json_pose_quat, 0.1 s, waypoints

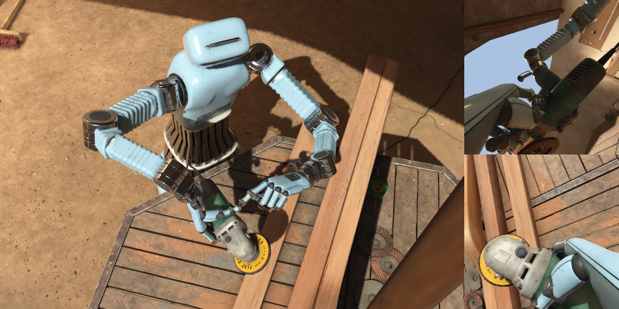R 640 -237 1023, 35 91 -23, 19 -31 -93, 82, tips 15 39 128, 24 141 127, 6 134 128, -12 135 122, -28 142 104. L 642 -147 995, 32 -68 -66, 13 72 -68, 0, tips 35 -119 86, 32 -167 127, 6 -62 69, -9 -58 63, -22 -57 57. Camera 1103 -546 2201, -46 30 -83, 53 85 1
{"right": {"position": [0.640, -0.237, 1.023], "rotation": [0.587, -0.784, 0.027, -0.201], "gripper": 0.082, "thumb": [0.015, 0.039, 0.128], "index": [0.024, 0.141, 0.127], "middle": [0.006, 0.134, 0.128], "ring": [-0.012, 0.135, 0.122], "little": [-0.028, 0.142, 0.104]}, "left": {"position": [0.642, -0.147, 0.995], "rotation": [0.174, -0.002, 0.911, -0.373], "gripper": 0.000, "thumb": [0.035, -0.119, 0.086], "index": [0.032, -0.167, 0.127], "middle": [0.006, -0.062, 0.069], "ring": [-0.009, -0.058, 0.063], "little": [-0.022, -0.057, 0.057]}}

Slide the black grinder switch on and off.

{"right": {"position": [0.639, -0.238, 1.027], "rotation": [0.584, -0.787, 0.032, -0.195], "gripper": 0.068, "thumb": [0.016, 0.053, 0.130], "index": [0.024, 0.126, 0.129], "middle": [0.007, 0.122, 0.126], "ring": [-0.011, 0.130, 0.122], "little": [-0.028, 0.137, 0.106]}, "left": {"position": [0.638, -0.131, 1.005], "rotation": [0.178, 0.011, 0.912, -0.369], "thumb": [0.035, -0.120, 0.085], "index": [0.035, -0.169, 0.126], "little": [-0.021, -0.057, 0.057]}}
